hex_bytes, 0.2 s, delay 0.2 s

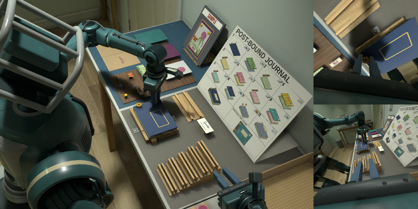R 182 838 558, -37 30 88, 92 -4 40, 18. L 0 959 977, 0 100 0, -41 0 -91, 20. Base. Camera 1021, 0 71 70, 100 0 0

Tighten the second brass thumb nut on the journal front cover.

800800800800800800D578057FF8067FC7FE2D4AF2800800800
